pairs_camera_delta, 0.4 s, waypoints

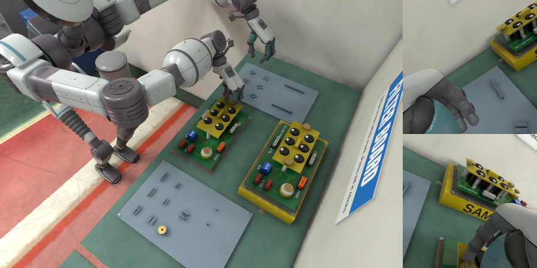R 129 -151 1133, 0 61 79, 60 63 -49, 5, tips 13 41 152, 29 78 154, 9 55 88. L 256 -352 1178, -1 59 80, -84 -44 32, 29, tips 22 -33 153, 34 -82 155, 9 -83 154. Base. Camera 1721, 2 -58 -81

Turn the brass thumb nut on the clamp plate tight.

R: position x=+0 y=+0 z=+1 rotation rx=+0.0 ry=+0.1 rz=+0.1 grip=+7 thumb thumb_x=+9 thumb_y=-6 thumb_z=+0 index index_x=-5 index_y=+5 index_z=+0 middle middle_x=+0 middle_y=+0 middle_z=+0 | L: position x=+0 y=+0 z=+0 grip=+1 thumb thumb_x=+0 thumb_y=+0 thumb_z=+0 index index_x=+0 index_y=+0 index_z=+0 middle middle_x=+0 middle_y=+0 middle_z=+0 | base forward=+0 left=+0 turn_left=+0.0
